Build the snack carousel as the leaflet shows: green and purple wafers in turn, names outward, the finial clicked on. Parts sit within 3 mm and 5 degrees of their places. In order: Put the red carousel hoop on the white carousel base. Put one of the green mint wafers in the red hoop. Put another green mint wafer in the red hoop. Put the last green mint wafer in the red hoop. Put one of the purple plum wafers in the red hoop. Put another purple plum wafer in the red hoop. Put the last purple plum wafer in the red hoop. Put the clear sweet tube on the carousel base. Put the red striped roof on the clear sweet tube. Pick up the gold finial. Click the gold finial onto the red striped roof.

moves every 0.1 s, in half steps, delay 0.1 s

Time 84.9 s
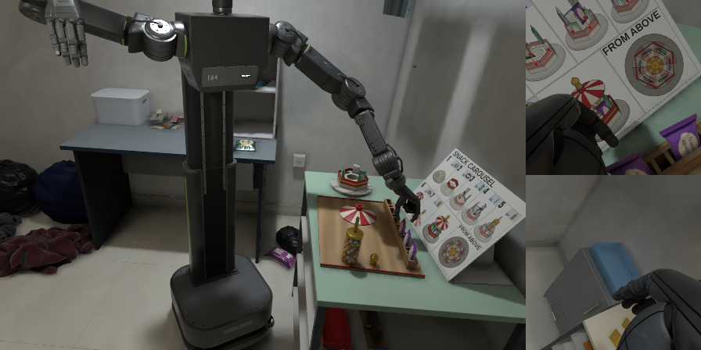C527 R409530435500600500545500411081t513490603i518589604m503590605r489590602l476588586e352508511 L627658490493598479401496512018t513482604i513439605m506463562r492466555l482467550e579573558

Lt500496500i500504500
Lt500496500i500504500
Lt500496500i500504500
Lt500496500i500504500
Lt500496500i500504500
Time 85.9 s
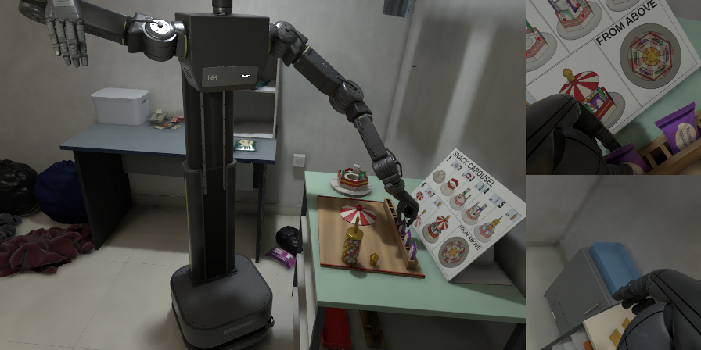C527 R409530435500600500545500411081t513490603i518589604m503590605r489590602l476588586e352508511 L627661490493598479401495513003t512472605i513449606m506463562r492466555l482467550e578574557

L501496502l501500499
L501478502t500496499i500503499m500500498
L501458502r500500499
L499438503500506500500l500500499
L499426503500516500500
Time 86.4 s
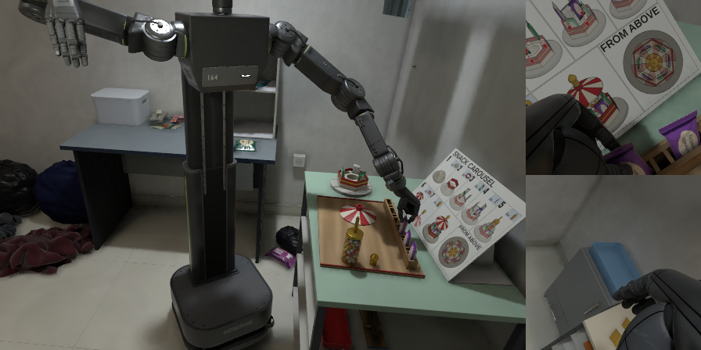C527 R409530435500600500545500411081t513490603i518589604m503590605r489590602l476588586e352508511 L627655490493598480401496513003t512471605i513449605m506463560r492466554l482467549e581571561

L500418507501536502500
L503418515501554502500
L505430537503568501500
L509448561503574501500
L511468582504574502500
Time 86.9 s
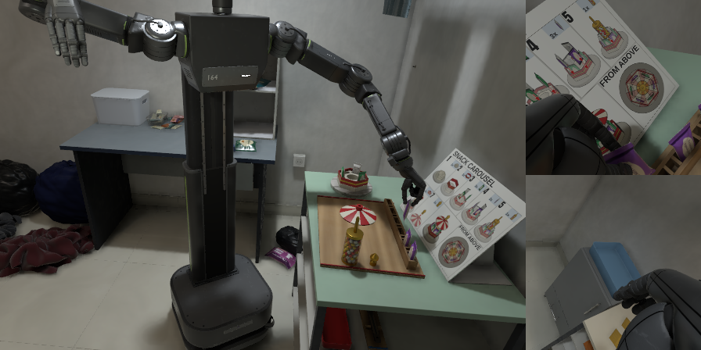C527 R409530435500600500545500411081t513490603i518589604m503590605r489590602l476588586e352508511 L627640495486598486413495549003t512471605i513449605m506463560r492466554l482467548e589559574

L513480588503572501500
L514488589503570501500
L516492585502568499500
L513494585502568499500
L510496587499572498500
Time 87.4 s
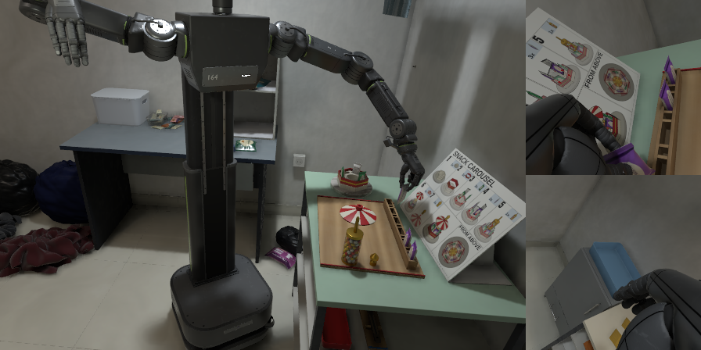C527 R409530435500600500545500411081t513490603i518589604m503590605r489590602l476588586e352508511 L630638514482598498449492586003t512471605i513449605m506463560r492466554l482467548e590553585

L506496589499574498500
L503496592499574498500
L499498592501574497500
L495498594502574499500e498502501
L490500593502574499500
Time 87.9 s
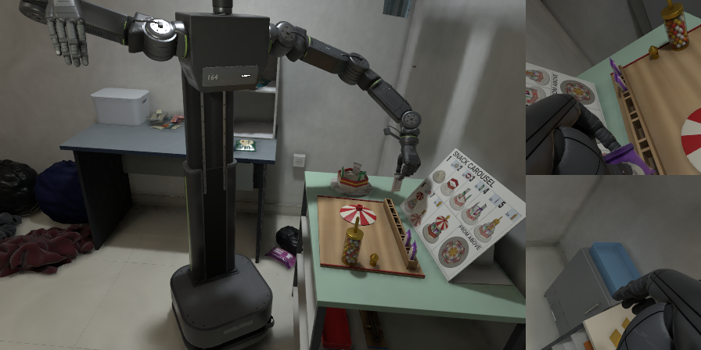C527 R409530435500600500545500411081t513490603i518589604m503590605r489590602l476588586e352508511 L631637533485599507501493600003t512471605i513449605m506463560r492466554l482467548e589555590

L487500593502574499500
L481500591501574497500
L477498592501574497500
L473498593501574497500
L468500593502574496500
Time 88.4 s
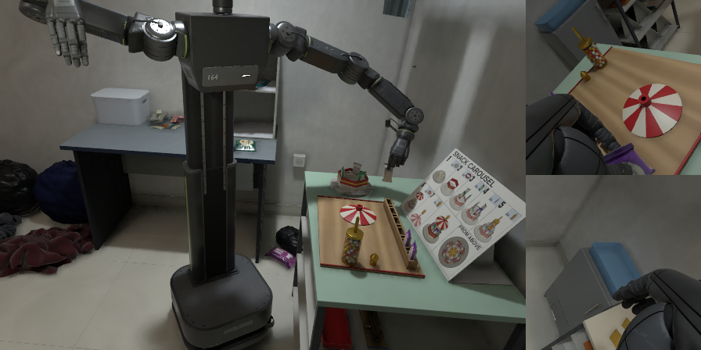C527 R409530435500600500545500411081t513490603i518589604m503590605r489590602l476588586e352508511 L627637553494599513553492584003t512471605i513449605m506463560r492466554l482467548e589554592

L465502593501574497500
L463502592501574497500
L464506591502574499500
L463510589501572497500
L464522586499572498500
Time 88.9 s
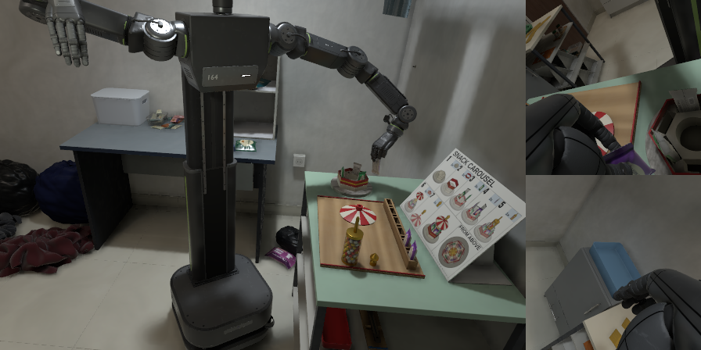C527 R409530435500600500545500411081t513490603i518589604m503590605r489590602l476588586e352508511 L620638572504599513589490544003t512471605i513449605m506463560r492466554l482467548e588549599

L466532583499572498500
L473540564500564500500
L482540541500552500500t501497499
L492532520500534500500
hold
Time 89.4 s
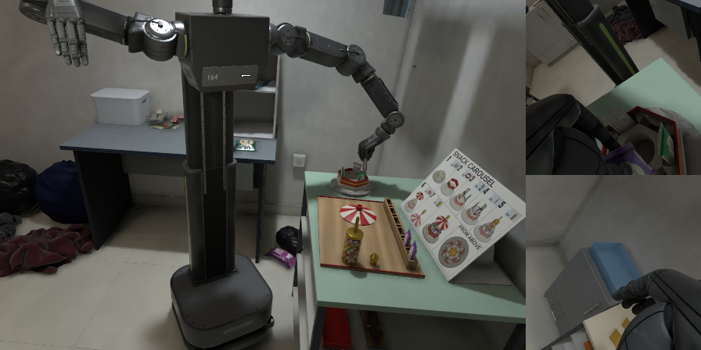C527 R409530435500600500545500411081t513490603i518589604m503590605r489590602l476588586e352508511 L615646584510599509599490502003t513471605i513449605m506463560r492466554l482467548e587550600

hold
hold
L497508502499500498500
L495518503497500499500
L495522503
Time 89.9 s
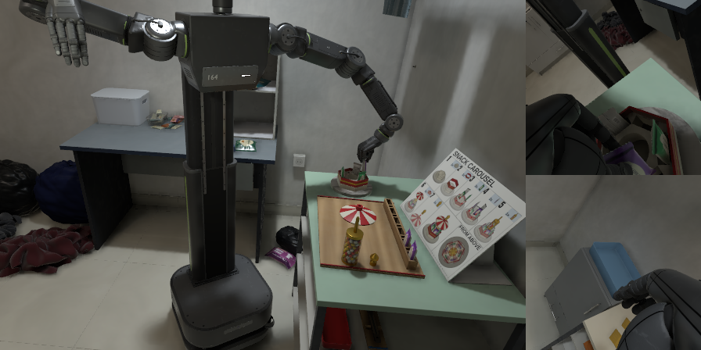C527 R409530435500600500545500411081t513490603i518589604m503590605r489590602l476588586e352508511 L615648584510599508599490499003t513471604i513449605m506463560r492466554l482467548e587551600

L497518502
L499510506
L498504508
L498502508
L499504506
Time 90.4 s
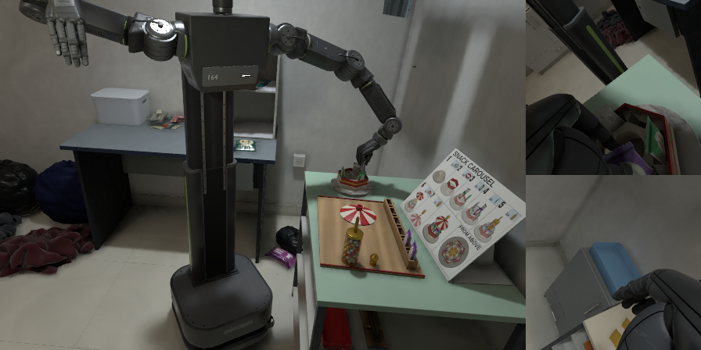C527 R409530435500600500545500411081t513490603i518589604m503590605r489590602l476588586e352508511 L615651585510599508599490499003t513471604i513449605m506463560r492466554l482467548e587553599

L500510500504500499500e501510487
L504516492509500499500e502522474
L508520487514500500500
L512524485516500499500
L511526488513500498500
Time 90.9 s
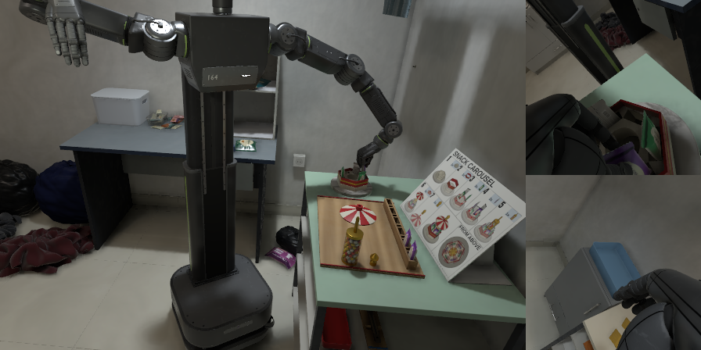C527 R409530435500600500545500411081t513490603i518589604m503590605r489590602l476588586e352508511 L616654584510598514600490499003t513471604i513449605m506463560r492466554l482467548e586559594

L509524492511500498500
L505520497
L500516500
L498510501502500499500
L498504501
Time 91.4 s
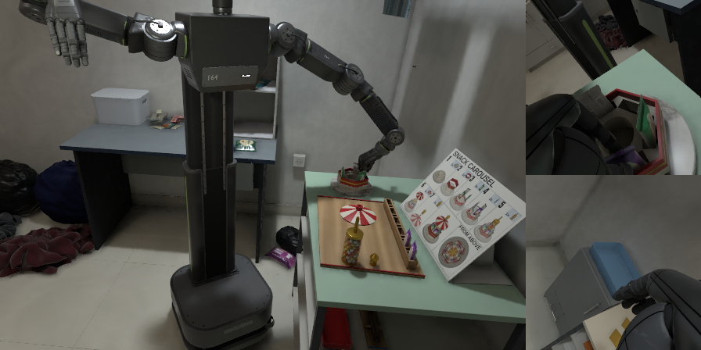C527 R409530435500600500545500411081t513490603i518589604m503590605r489590602l476588586e352508510 L617659583510598519599490498003t513471604i513449605m506463560r492466554l482467548e585565588

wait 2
Lt500498500i500502500
Lt500501500i500501500
Li500499500
Lt500502500i500498500
Lt500502500i500497500
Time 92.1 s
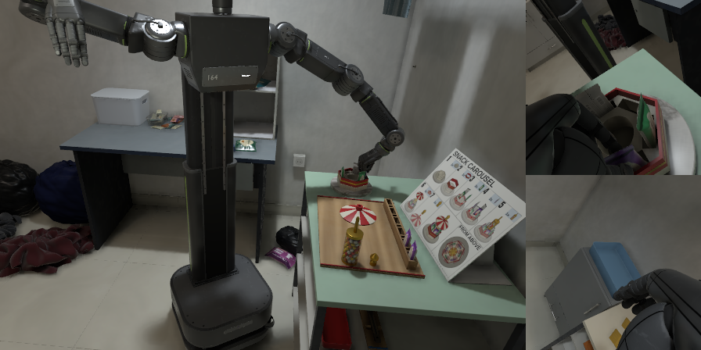C527 R409530435500600500545500411081t513490603i518589604m503590605r489590602l476588586e352508511 L618659583511597520599490498005t512473605i513448605m506463560r492466554l482467548e585565588

Lt500503500i500497500
Lt500505500i499497500m500500501r500500501l500500501
hold
Li500498500m500500501l500500501
Lm500500501r500500501
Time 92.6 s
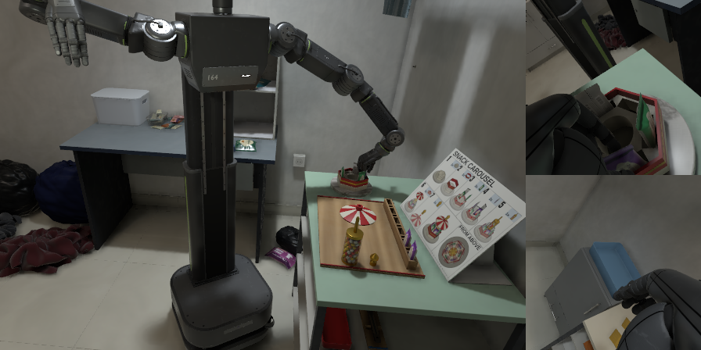C527 R409530435500600500545500411081t513490603i518589604m503590605r489590602l476588586e352508510 L618659583511597520599490498012t512478605i513443605m506463562r492466555l482467550e585565588

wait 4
L498488501
L498468501
L495450496500496500500
L489438488498492501500
L476440463497480502500
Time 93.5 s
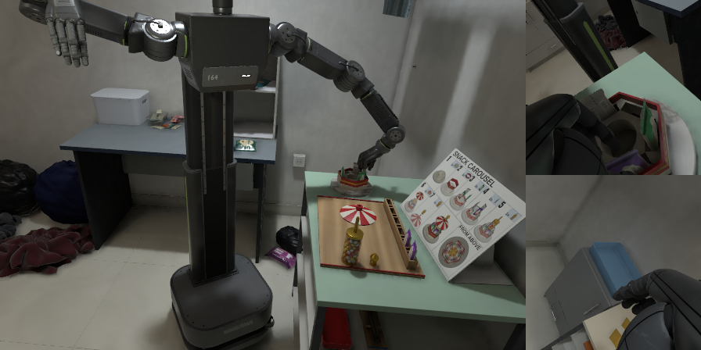C527 R409530435500600500545500411081t513490603i518589604m503590605r489590602l476588586e352508510 L617653582511597520599489499013t512478605i513443605m506463562r492466555l482467550e587558593

L457450432496466501500
L443462406494452502500
L434468393494446502500
L430472388492442503500
L430474388492442503500
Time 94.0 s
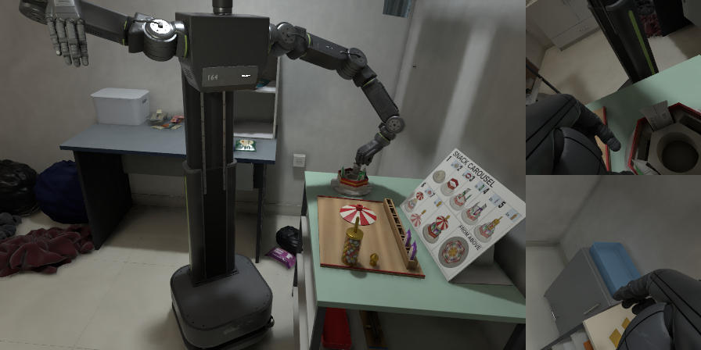C527 R409530435500600500545500411081t513490603i518589604m503590605r489590602l476588586e352508510 L607644565505598519595489528013t512478605i513443605m506463562r492466555l482467550e588549598

L430476388491442501500
L430474388491442501500
L429476386491442501500
L429476386493442500500
L429478386492442498500
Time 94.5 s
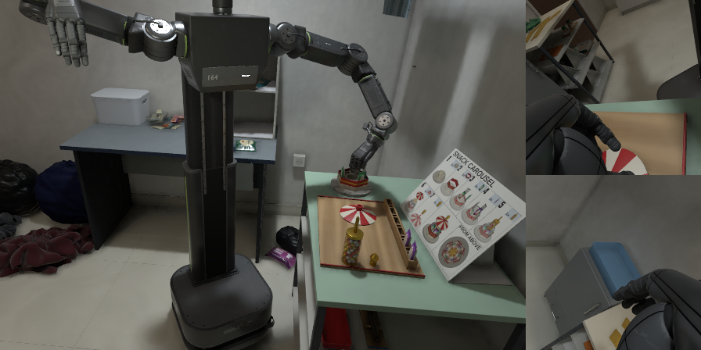C527 R409530435500600500545500411081t513490603i518589604m503590605r489590602l476588586e352508510 L592639541498599515575491565013t512478605i513443605m506463562r492466555l482467550e589547599

L429480386492442498500e503506483
L429484386493442497500
L428490387493444497500
L434496397492450496500
L446502416492458496500
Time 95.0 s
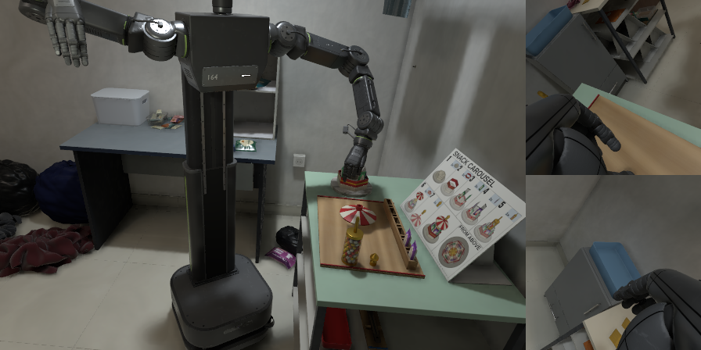C527 R409530435500600500545500411081t513490603i518589604m503590605r489590602l476588586e352508511 L578636516495599511542492591013t512478605i513443605m506463562r492466555l482467550e589551593

L463504441493472497500
L479502468496484501500
hold
hold
hold
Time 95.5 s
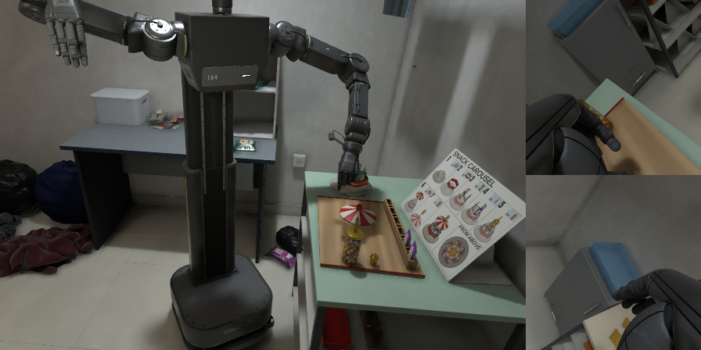C527 R409530435500600500545500411081t513490603i518589604m503590605r489590602l476588586e352508511 L572636506495600507526494596013t512478605i513443605m506463562r492466555l482467550e589555589

hold
B501499502
B503497508
B506493517
B510489527
